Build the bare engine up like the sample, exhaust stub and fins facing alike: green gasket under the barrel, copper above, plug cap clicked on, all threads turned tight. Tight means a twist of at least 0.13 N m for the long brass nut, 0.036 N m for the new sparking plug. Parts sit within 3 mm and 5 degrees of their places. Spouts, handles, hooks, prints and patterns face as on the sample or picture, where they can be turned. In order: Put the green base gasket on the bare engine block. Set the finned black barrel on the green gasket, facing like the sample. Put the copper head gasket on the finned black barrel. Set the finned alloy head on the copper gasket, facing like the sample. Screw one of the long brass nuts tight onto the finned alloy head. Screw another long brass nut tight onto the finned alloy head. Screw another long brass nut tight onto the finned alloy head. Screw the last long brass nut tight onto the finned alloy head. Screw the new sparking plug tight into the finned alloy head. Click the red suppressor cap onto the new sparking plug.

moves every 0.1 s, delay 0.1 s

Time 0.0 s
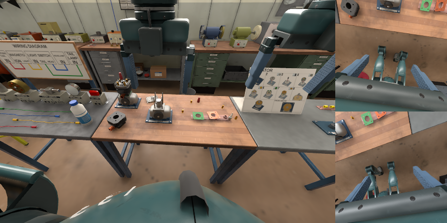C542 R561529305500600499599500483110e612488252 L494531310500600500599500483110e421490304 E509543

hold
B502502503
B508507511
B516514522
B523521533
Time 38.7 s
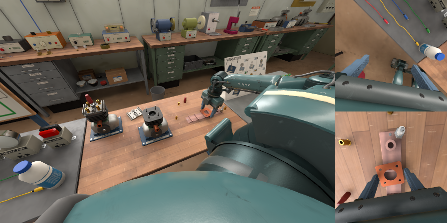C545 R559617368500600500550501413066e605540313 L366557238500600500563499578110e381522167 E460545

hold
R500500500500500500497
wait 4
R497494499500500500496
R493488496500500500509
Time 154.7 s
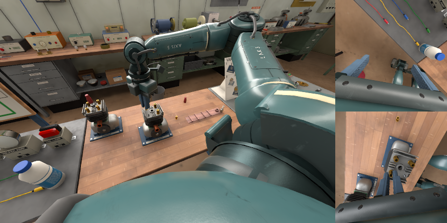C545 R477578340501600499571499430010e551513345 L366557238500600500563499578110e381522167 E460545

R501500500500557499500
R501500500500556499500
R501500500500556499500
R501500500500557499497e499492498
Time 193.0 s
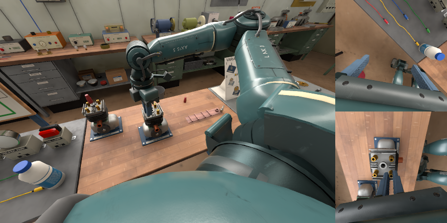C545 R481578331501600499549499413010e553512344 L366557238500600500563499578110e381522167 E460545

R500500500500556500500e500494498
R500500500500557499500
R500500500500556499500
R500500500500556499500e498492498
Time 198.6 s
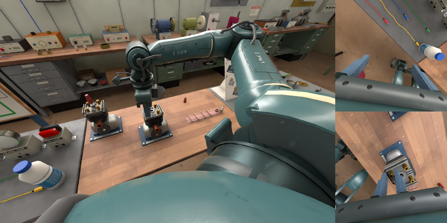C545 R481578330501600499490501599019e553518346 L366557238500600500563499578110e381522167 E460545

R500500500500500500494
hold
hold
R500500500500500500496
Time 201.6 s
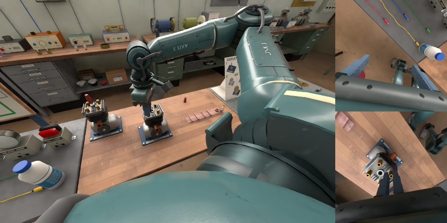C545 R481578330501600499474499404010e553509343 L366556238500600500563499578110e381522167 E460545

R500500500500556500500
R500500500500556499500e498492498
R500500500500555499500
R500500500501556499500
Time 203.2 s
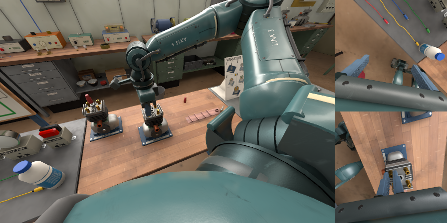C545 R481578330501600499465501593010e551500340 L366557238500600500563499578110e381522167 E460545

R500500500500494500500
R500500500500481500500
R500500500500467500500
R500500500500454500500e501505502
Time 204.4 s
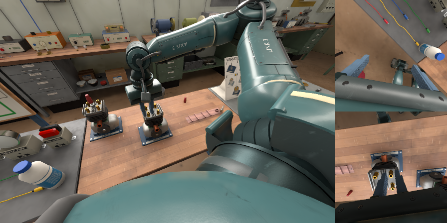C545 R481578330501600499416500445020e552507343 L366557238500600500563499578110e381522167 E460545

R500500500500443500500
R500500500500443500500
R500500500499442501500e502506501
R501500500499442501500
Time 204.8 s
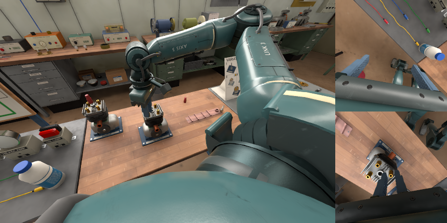C545 R481578330501600499484500401020e553510344 L366557238500600500563499578110e381522167 E460545

R500500500500442500500
R500500500500441500500e500505502
R500500500500441500500
R500500500500442501500
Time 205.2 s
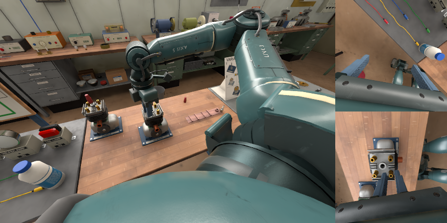C545 R481578330501600499563498422020e553512344 L366557238500600500563499578110e381522167 E460545

R500501500500442501500e501504501
R500500500500443500500
R500500500500442500500
R500500500500442500500e500504501
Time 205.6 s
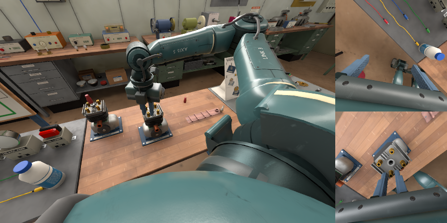C545 R481578330501600499600499494020e553514345 L366557238500600500563499578110e381522167 E460545

R500500500500442500500
R500500500500441500500
R500500500499441500500e500504501
R500500501499442500500
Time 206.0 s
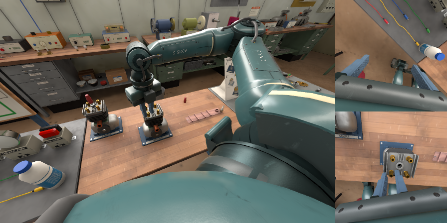C545 R481579330501600499571500570020e553516345 L366557238500600500563499578110e381522167 E460545

R499500500500444501500
R500501500500449501500e500503500
R500500500500459500494
R500499500500475500500
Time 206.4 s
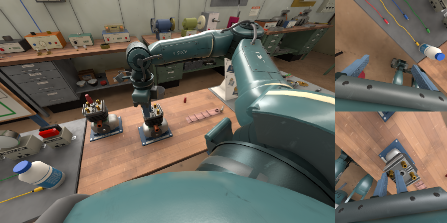C545 R481578330501600499504501600020e554518346 L366557238500600500563499578110e381522167 E460545

hold
R500500500500499500495
R500500500
R500500500500500500497
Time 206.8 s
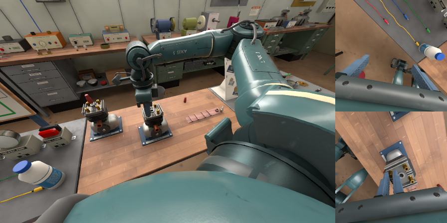C545 R481578330501600499489501599010e554518346 L366557238500600500563499578110e381522167 E460545

hold
R500500500500500500497
R500500500500503500500
R500500500500515500500
R500500500500530500500
R500500500500544500500e500495499
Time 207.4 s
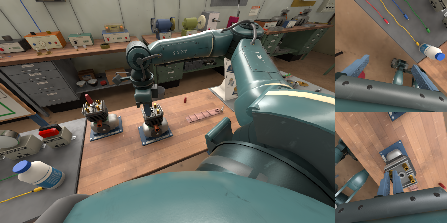C545 R481578331501600499497501600009e554518346 L366557238500600500563499578110e381522167 E460545

R500500500500552499500
R500500500500556499500
R500500500500558499500
R500500500500558500500e500494498
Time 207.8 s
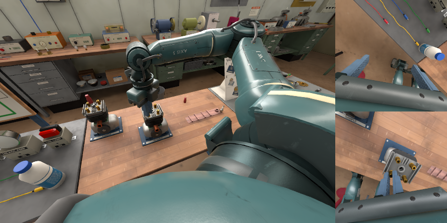C545 R481579331501600499563500578009e554517345 L366557238500600500563499578110e381522167 E460545

R500500500500558499500
R500500500500558499500
R500500500500558499500
R500500500501559500500e499493498
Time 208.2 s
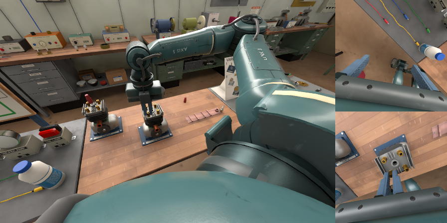C545 R481578331501600499600499506009e553515345 L366557238500600500563499578110e381522167 E460545

R500500500501559499500
R500500500500558499500
R500500500500558500500e498494498
R500500500500558500500
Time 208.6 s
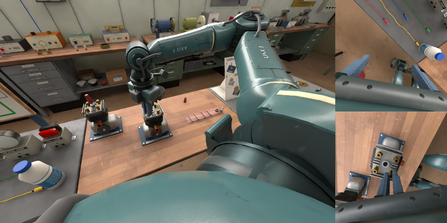C545 R481578331501600499571499430009e553513344 L366557238500600500563499578110e381522167 E460545

R500500500500559499500
R500500500500558499500
R500500500500558499500e499493498
R500500500500558500500
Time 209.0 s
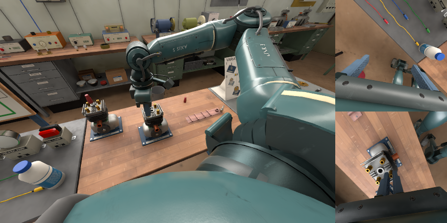C545 R481578330501600499496499400009e553511344 L366557238500600500563499578110e381522167 E460545

R500500500500558499500
R500500500500558499500e498492498
R500500500500558499500
R500500500500558500500
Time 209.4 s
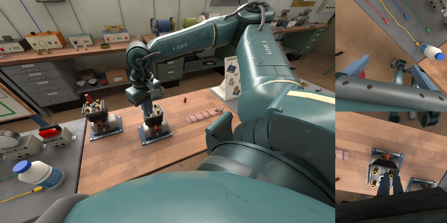C545 R481578330501600499423500436009e553508343 L366557238500600500563499578110e381522167 E460545

R500500500501558499500e498492497
R500500500500558499500
R500500500500556499500
R500500500500550500500e498492497
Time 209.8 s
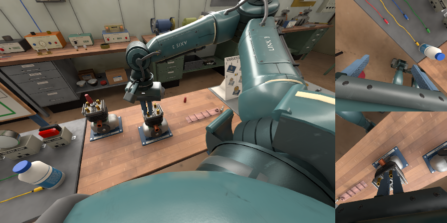C545 R481578330501600499401501514009e552505342 L366557238500600500563499578110e381522167 E460545

R500500500500540500500
R500500500500523499500
R500500500500509499500
hold
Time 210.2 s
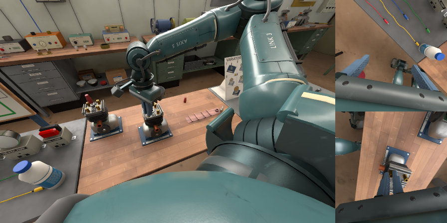C545 R481578330501600499423501564009e552503341 L366557238500600500563499578110e381522167 E460545

hold
R500500500500514500500
R500500500500527500500
R500500500500534500500
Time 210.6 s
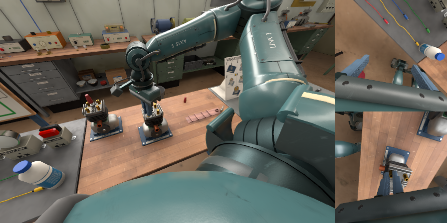C545 R481578330501600499429502570009e552502341 L366557238500600500563499578110e381522167 E460545

R500500500500532500500
R500500500500521500500
hold
hold
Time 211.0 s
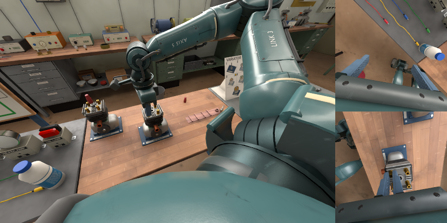C545 R481578330500600499462501593009e552501340 L366557238500600500563499578110e381522167 E460545

hold
R500500500500499500511
R500500500500496500500
R500500500500486500500e499499500
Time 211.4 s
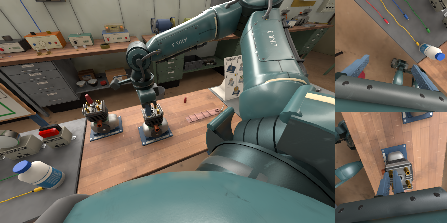C545 R481578330500600499463501593015e552501340 L366557238500600500563499578110e381522167 E460545

R500500500500475500500
R500500500500461500500
R500501500500450500500
R500500500500445500500
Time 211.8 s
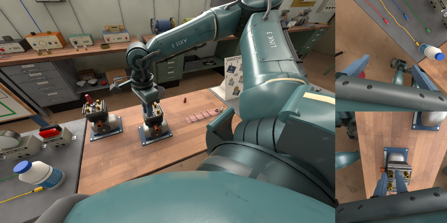C545 R481579330501600499433501575020e552502341 L366557238500600500563499578110e381522167 E460545

R500500500500443500500e501506502
R500500500500443501500
R500500500500442500500
R500500500500442500500e500505502
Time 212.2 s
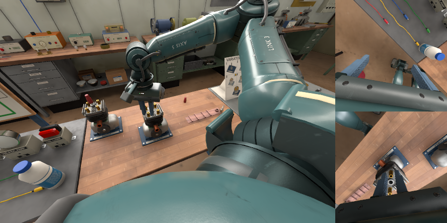C545 R481578330501600499400501504020e552505342 L366557238500600500563499578110e381522167 E460545

R500500500500445500500
R500500500500454501500
R500500500499466500500
R500500500500481500500
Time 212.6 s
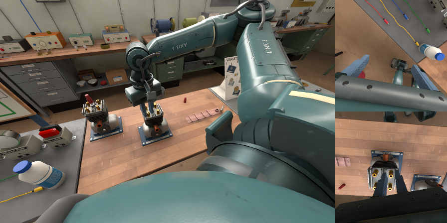C545 R481579330501600499425500434020e553508343 L366557238500600500563499578110e381522167 E460545

hold
hold
R500500501500501500494
hold
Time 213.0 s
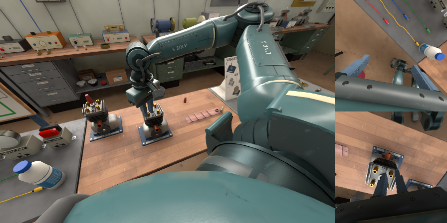C545 R481579330501600499437500422020e553509343 L366557238500600500563499578110e381522167 E460545

R500500500
R500500500500500500495
hold
R500500500500500500497
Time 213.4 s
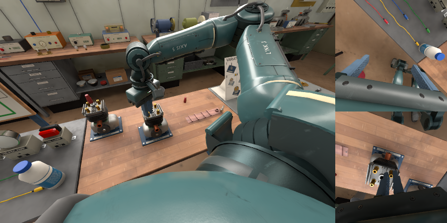C545 R481579330501600499437500422010e553509343 L366557238500600500563499578110e381522167 E460545

hold
R500500500500500500497
R500500500500502500500
R500500500500514500500
R500500500500526500500
R500500500500533500500e500494498
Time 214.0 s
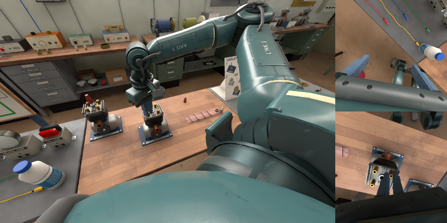C545 R481579330501600499432500427009e553509343 L366557238500600500563499578110e381522167 E460545

R500500500500533500500
R500500500500522500504
hold
hold
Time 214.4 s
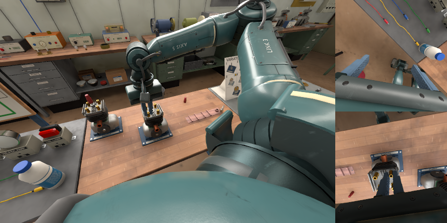C545 R481579331501600499409500459010e553507343 L366557238500600500563499578110e381522167 E460545

hold
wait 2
R500500500500501500510
hold
hold
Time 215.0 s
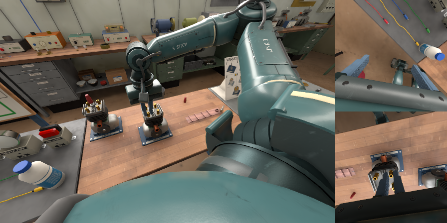C545 R481579331501600499408500461018e553507343 L366557238500600500563499578110e381522167 E460545

hold
R500496500
R500490500
R507486503500502500500
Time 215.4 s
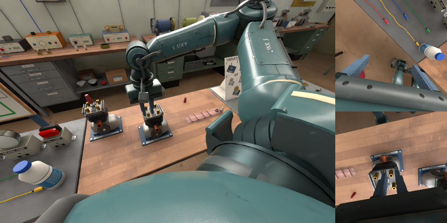C545 R481577330501600499408500461020e553507343 L366557238500600500563499578110e381522167 E460545

R519485508500505500500
R533491514500508500500
R545501519500509500500
R552509521500509500500e556524485
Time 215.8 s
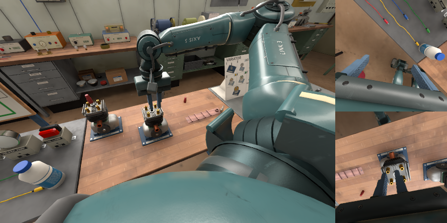C545 R490573335500600499405500469020e562508341 L366557238500600500563499578110e381522167 E460545

R554511522500509500500e554531481
R553510522501509499500e549537479
R554511523501509499500
R554510523500509500500
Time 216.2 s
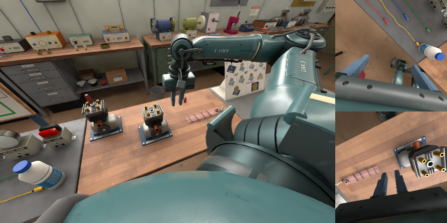C545 R513577343500600499402500482020e584521333 L366557238501600500563499578110e381522167 E460545

R554510523500510500500
R553510523501510499503
R553511523501509499500
R554511524500509499500
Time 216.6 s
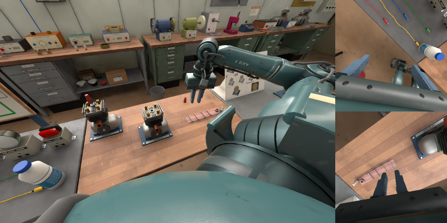C545 R535581352500600499400500495020e599537320 L366557238500600500563499578110e381522167 E460545

R554510524500509499500
R553510523501509499500
R554510523501509499500
R554510524501510500500
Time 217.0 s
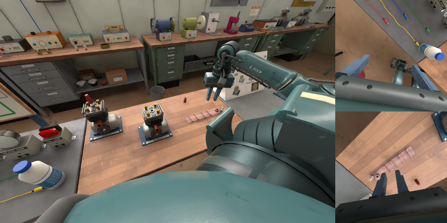C545 R557586361500600499400500508023e606546309 L366557238500600500563499578110e381522167 E460545

R553510524501509500500
R548514521500509500500e503505492
R538522516500509499500e501504496
R524525511501507499500e501504496
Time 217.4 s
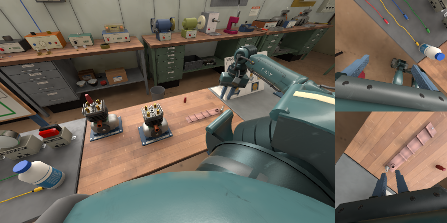C545 R578591369499600499402499522023e609548303 L366557238500600500563499578110e381522167 E460545

R511522506501505499500e501502497
R502514502501503500500
R499506501
hold
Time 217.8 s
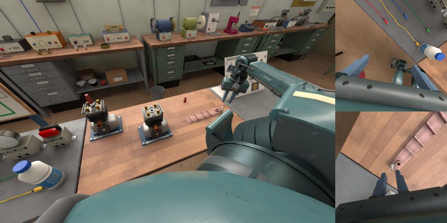C545 R582599371500600500404500528023e609550302 L366556238500600500563499578110e381522167 E460545

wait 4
R499499500
hold
hold
hold
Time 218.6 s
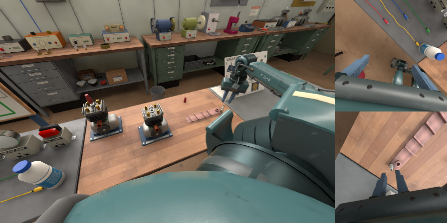C545 R582599371500600500404500528023e609549302 L366556238500600500563499578110e381522167 E460545

R500501500500494500500
R500503500500486500500
R500505500500475500500
R499508500500466499500e500499500
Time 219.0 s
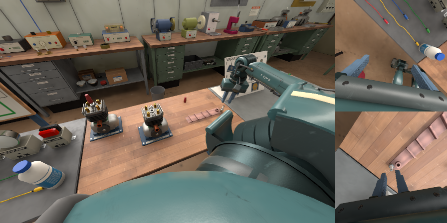C545 R582600371500600500401500515023e609549302 L366556238500600500563499578110e381522167 E460545

R499511499500464499500e500501499
R499513499500467500500e500501499
R500516500500474500500
R500517500500483500500
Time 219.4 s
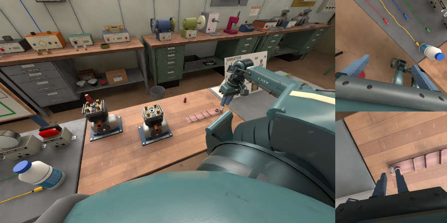C545 R582605371500600500406500467023e609549302 L366557238500600500563499578110e381522167 E460545

R500515500500489500500
R500511500500492500500
hold
R500502500
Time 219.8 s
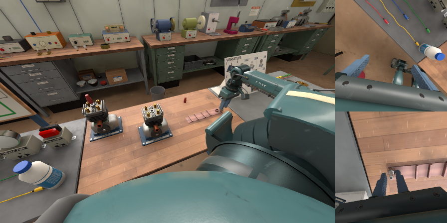C545 R582610371500600499412500452023e609548302 L366557238500600500563499578110e381522167 E460545

hold
hold
R500500500501500500494
hold
R500499500500500500494
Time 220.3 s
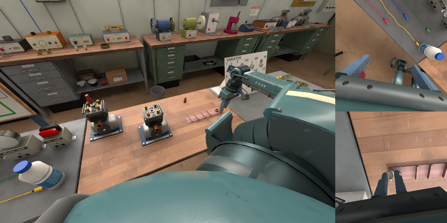C545 R582611371500600500412500452017e609548302 L366557238500600500563499578110e381522167 E460545

hold
R500500500500500500496
hold
R500500500500500500497
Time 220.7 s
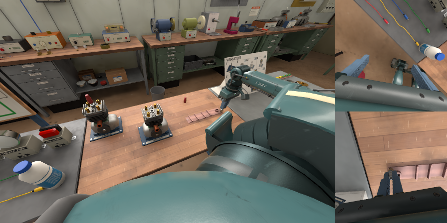C545 R582610371500600500412500452008e609548302 L366557238500600500563499578110e381522167 E460545

hold
hold
hold
R500494500
R498488499500498500500
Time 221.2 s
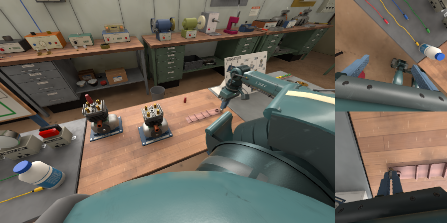C545 R582610371500600500412500452008e609548302 L366557238500600500563499578110e381522167 E460545

R488482496500488500500e500501500
R477479492500475500500e499500502
R467478488500463500500e498498505
R461478485500456500500e497495508
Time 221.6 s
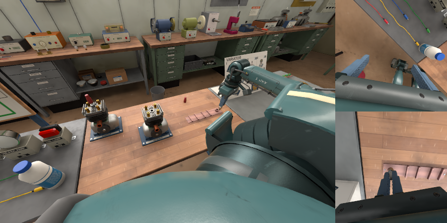C545 R575603369500600500426500432008e609548302 L366557238500600500563499578110e381522167 E460545

R457479484500452499500e496494511
R457478484500452499500
R456479484499452500500
R457479484499453500500
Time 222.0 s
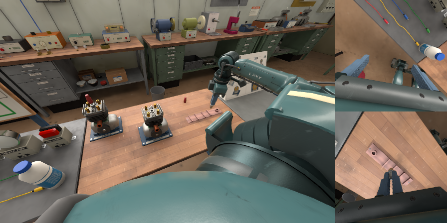C545 R558593363501600500486500401008e607546307 L366557238500600500563500578110e381522167 E460545

R456479484500452500500
R457478484500452500500
R458479485499452500500
R457479485499452500500
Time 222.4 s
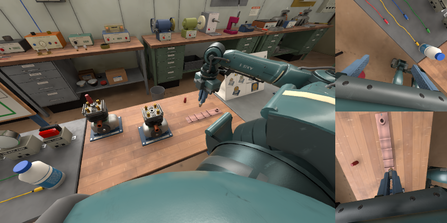C545 R539584356501600500552499415008e603539316 L366557238500600500563500578110e381522167 E460545

R457479484500452500500
R457478484500452501500
R457478484500452501500e472474523
R457479484499452500500e468473524
